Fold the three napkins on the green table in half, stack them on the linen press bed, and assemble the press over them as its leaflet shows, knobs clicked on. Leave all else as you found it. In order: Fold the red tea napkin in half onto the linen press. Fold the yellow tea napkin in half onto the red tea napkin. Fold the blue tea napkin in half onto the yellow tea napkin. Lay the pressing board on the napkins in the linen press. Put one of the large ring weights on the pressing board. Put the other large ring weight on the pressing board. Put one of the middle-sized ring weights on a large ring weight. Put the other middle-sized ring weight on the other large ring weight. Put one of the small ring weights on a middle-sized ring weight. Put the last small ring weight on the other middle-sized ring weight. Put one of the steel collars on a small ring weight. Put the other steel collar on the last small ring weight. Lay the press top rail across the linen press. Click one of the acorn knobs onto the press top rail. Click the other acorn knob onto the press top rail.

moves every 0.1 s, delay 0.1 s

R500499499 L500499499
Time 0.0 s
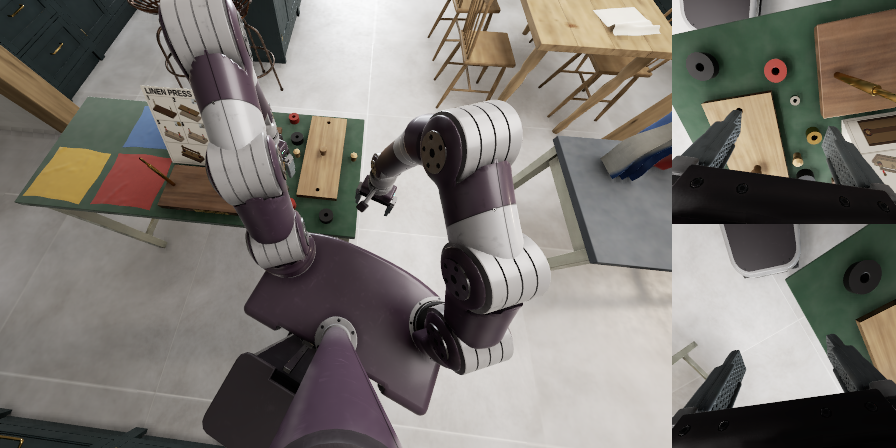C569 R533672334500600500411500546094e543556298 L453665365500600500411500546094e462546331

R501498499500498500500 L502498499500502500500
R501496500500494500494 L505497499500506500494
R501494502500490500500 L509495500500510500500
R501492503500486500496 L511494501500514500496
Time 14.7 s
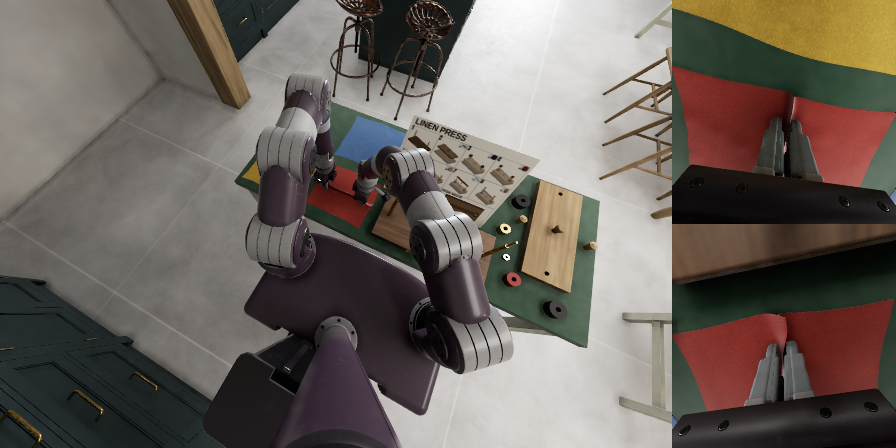C569 R530712358500600500455500411009e540600317 L491713377500600500545500589009e487588357

hold
L500501499500500500495
hold
hold
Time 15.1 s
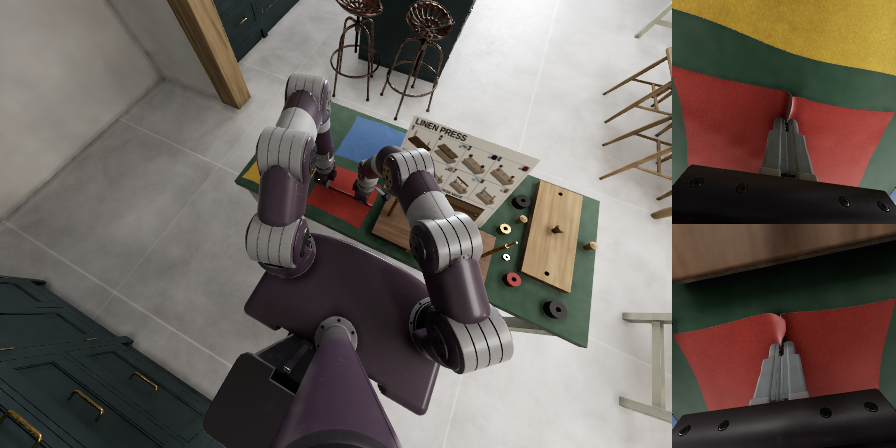C569 R530712358500600500455500411003e540599317 L491713377500600500545500589002e487588357

hold
L500502498
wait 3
L500501498
hold
hold
L500502498
hold
hold
R500503498
hold
R501502498
hold
hold
L500501498
hold
L500502498
hold
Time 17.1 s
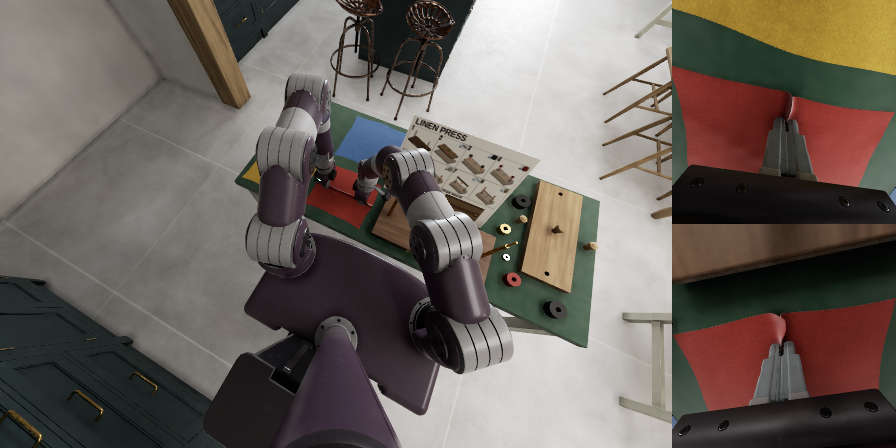C569 R530712358500600500455500411003e540599317 L491713377500600500545500589002e487588357

hold
hold
hold
hold
hold
R500503498 L500501498
hold
R501502498 L500502499
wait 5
L500501498
hold
R500503498
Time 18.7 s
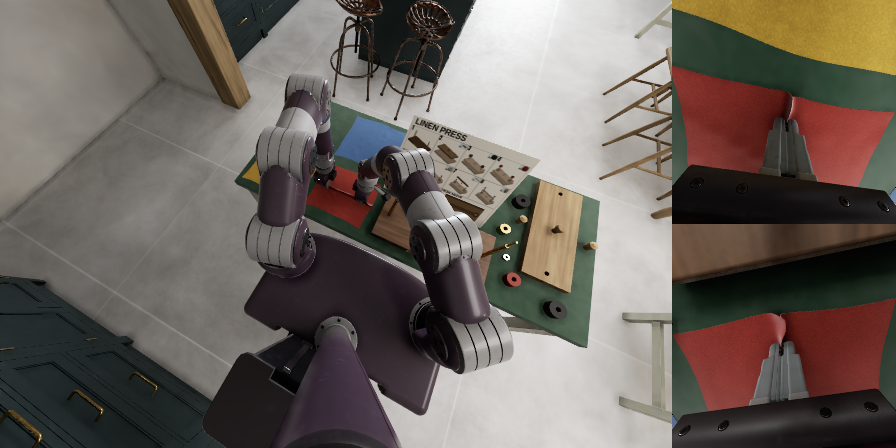C569 R530712358500600500455500411003e540599317 L491713377500600500545500589002e487588357

L500502498
R501502498
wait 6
L500501498
hold
L500502498
hold
hold
hold
hold
R500503498
hold
hold
R501497498 L500496498
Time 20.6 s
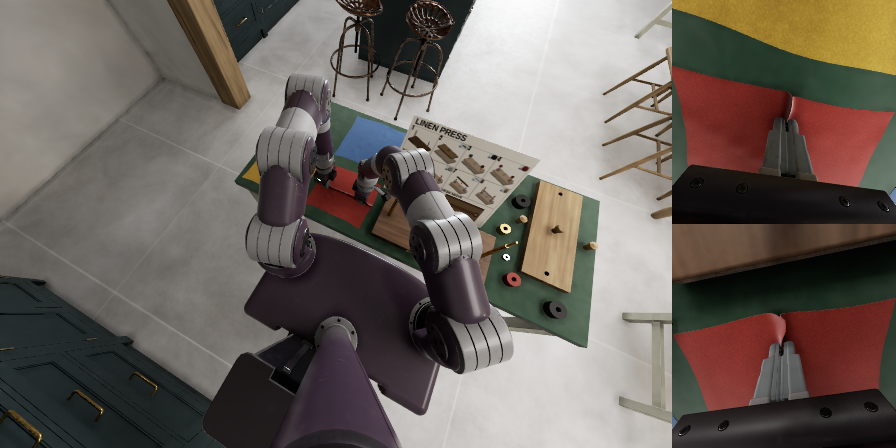C569 R530712358500600500455500411003e539600317 L491713377500600500545500589002e487588357

R501490498 L500489498
R500482499500500500495 L500481499
R500475498 L500475499
R500473498 L500473498
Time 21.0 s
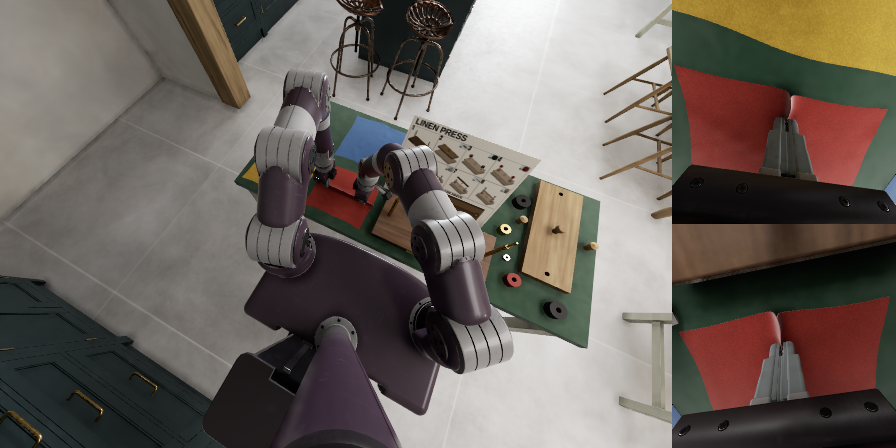C569 R530708358500600500455500411002e540596316 L491709376500600500545500589002e487585355

R501473499 L501473498
R501474499 L501473499
R501474499 L500473500
R500474499 L500473499
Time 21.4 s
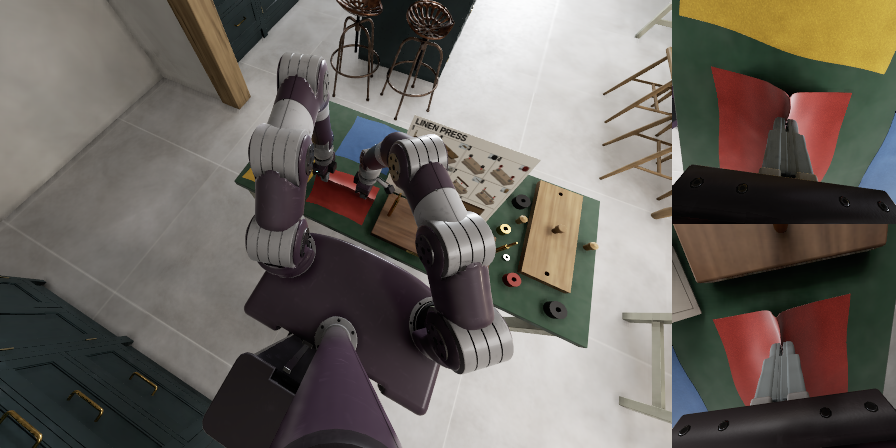C569 R530697358500600500455500411002e540587314 L491698377500600500545500589002e487575352

R500473499 L500473498
R500473499 L500474498
R500473498 L500474498
R500474497 L500474498
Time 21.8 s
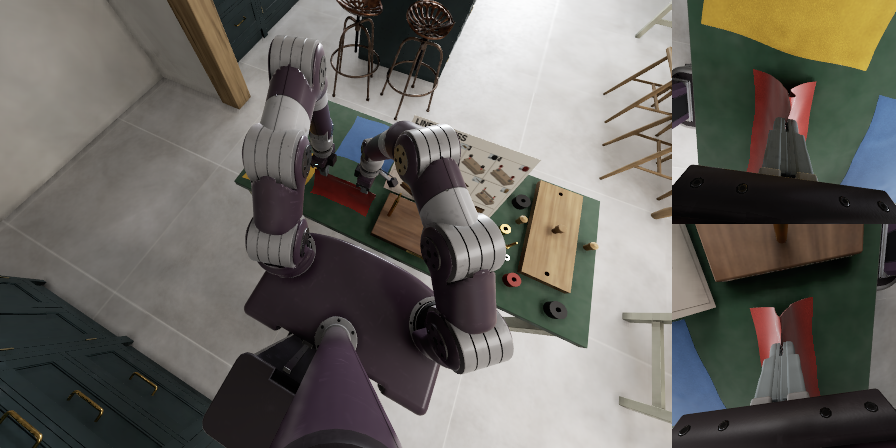C569 R530686358500600500455500411002e541578312 L491687376500600500545500589002e486566347

R499474495 L499474495
R497476491 L497475491
R495477487 L495477487
R493481484 L493481483
